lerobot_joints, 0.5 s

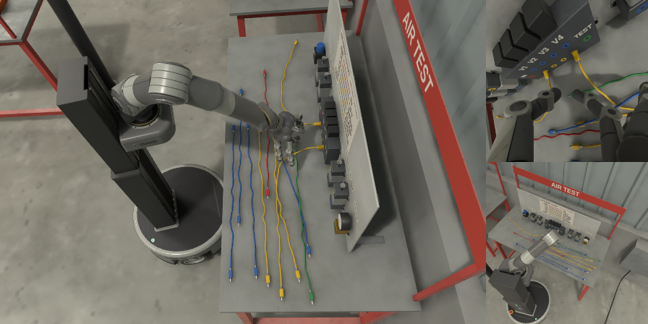R joints 58 44 41 119 31 -2 72, 639 -137 134, 57 16 -81, -54 -67 -51, 20, tips 0 -23 176, 30 125 156, 0 20 178, -30 125 157. Torso joints 871. Base. Camera 342 -923 1368, 3 50 -87, 97 -21 -8
{"j1.pos": 58.1, "j2.pos": 44.4, "j3.pos": 40.8, "j4.pos": 119.3, "j5.pos": 30.7, "j6.pos": -2.2, "j7.pos": 71.7, "grip.pos": 13, "thumb_x.pos": 0.0, "thumb_y.pos": -22.9, "thumb_z.pos": 175.7, "index_x.pos": 30.3, "index_y.pos": 125.1, "index_z.pos": 156.3, "middle_x.pos": 0.0, "middle_y.pos": 20.4, "middle_z.pos": 178.2, "ring_x.pos": -30.3, "ring_y.pos": 125.0, "ring_z.pos": 156.7, "t1.pos": 870.8, "forward.pos": 0.0, "left.pos": 0.0, "turn_left.pos": 0.0}

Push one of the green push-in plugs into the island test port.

{"j1.pos": 50.6, "j2.pos": 45.0, "j3.pos": 31.0, "j4.pos": 112.2, "j5.pos": 33.7, "j6.pos": 17.2, "j7.pos": 78.7, "grip.pos": 13, "thumb_x.pos": 0.0, "thumb_y.pos": -23.0, "thumb_z.pos": 175.6, "index_x.pos": 30.3, "index_y.pos": 125.8, "index_z.pos": 155.7, "middle_x.pos": 0.0, "middle_y.pos": 20.4, "middle_z.pos": 177.7, "ring_x.pos": -30.3, "ring_y.pos": 125.4, "ring_z.pos": 156.3, "t1.pos": 870.8, "forward.pos": 0.2, "left.pos": 0.0, "turn_left.pos": 0.0}
